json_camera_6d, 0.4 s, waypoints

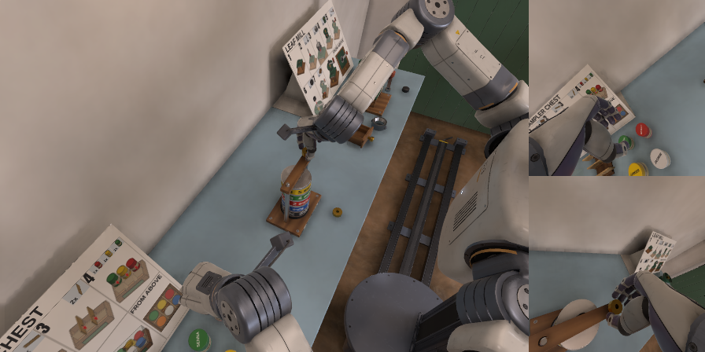R 109 -65 800, 3 61 79, -22 -77 60, 28, tips 15 27 124, 21 69 125, 3 69 125, -13 65 122, -28 67 109. L -85 224 578, 3 61 79, 84 41 -35, 41, tips 15 -19 124, 21 -74 125, 4 -75 125, -13 -75 122, -28 -77 110. Base. Camera 1657, -3 -61 -79
{"right": {"position": [0.109, -0.065, 0.800], "rotation": [-0.974, 0.193, -0.116, -0.224, -0.766, 0.603], "gripper": 0.028, "thumb": [0.015, 0.027, 0.124], "index": [0.021, 0.069, 0.125], "middle": [0.003, 0.069, 0.125], "ring": [-0.013, 0.065, 0.122], "little": [-0.028, 0.067, 0.109]}, "left": {"position": [-0.085, 0.224, 0.578], "rotation": [0.538, -0.677, 0.502, 0.842, 0.407, -0.353], "gripper": 0.041, "thumb": [0.015, -0.019, 0.124], "index": [0.021, -0.074, 0.125], "middle": [0.004, -0.075, 0.125], "ring": [-0.013, -0.075, 0.122], "little": [-0.028, -0.077, 0.110]}, "base": [0.000, 0.000, 0.000]}

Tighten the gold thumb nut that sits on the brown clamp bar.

{"right": {"position": [0.112, -0.064, 0.799], "rotation": [-0.400, 0.732, -0.551, -0.916, -0.296, 0.272], "gripper": 0.028, "thumb": [0.016, 0.025, 0.124], "index": [0.021, 0.068, 0.125], "middle": [0.004, 0.070, 0.125], "ring": [-0.013, 0.068, 0.122], "little": [-0.028, 0.070, 0.109]}, "left": {"position": [-0.085, 0.224, 0.578], "rotation": [0.538, -0.676, 0.503, 0.842, 0.407, -0.353], "gripper": 0.040, "thumb": [0.015, -0.019, 0.124], "index": [0.021, -0.074, 0.125], "middle": [0.004, -0.075, 0.125], "ring": [-0.013, -0.075, 0.122], "little": [-0.028, -0.077, 0.109]}, "base": [0.000, 0.000, 0.000]}
